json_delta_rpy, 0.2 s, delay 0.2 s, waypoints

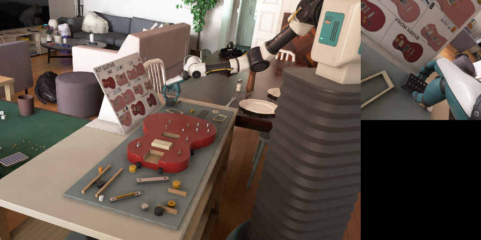R 427 -610 46, 0 0 -100, 82 -57 0, 33, tips 15 22 124, 24 70 125, 6 70 125, -10 40 63, -21 40 56. Base. Camera 935 874 604, -33 -86 -40, -94 32 9

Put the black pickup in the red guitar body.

{"arm": {"position": {"x": 9.8, "y": 28.4, "z": 70.0}, "rotation": {"roll": 0.0, "pitch": 0.0, "yaw": 5.3}, "grip": 0.19, "thumb": {"thumb_x": 1.2, "thumb_y": 16.5, "thumb_z": -3.8}, "index": {"index_x": -0.9, "index_y": -8.2, "index_z": -1.7}, "middle": {"middle_x": -0.6, "middle_y": -8.0, "middle_z": -2.2}, "ring": {"ring_x": 0.0, "ring_y": 0.0, "ring_z": -3.5}, "little": {"little_x": -0.2, "little_y": 0.6, "little_z": -2.9}}, "base": {"forward": -0.6, "left": -0.7, "turn_left": 0.0}}
